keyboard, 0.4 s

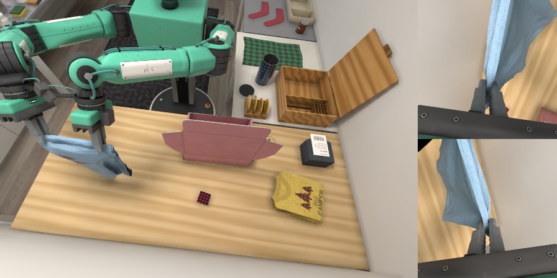R -431 520 255, 9 83 -55, -18 -53 -83, 7. L -271 522 235, -6 85 -52, 9 53 84, 7. Base. Camera 888, 6 89 46, 100 -7 0

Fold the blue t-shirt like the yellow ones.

R> d2 f15 w14 L> d1 f15 w12
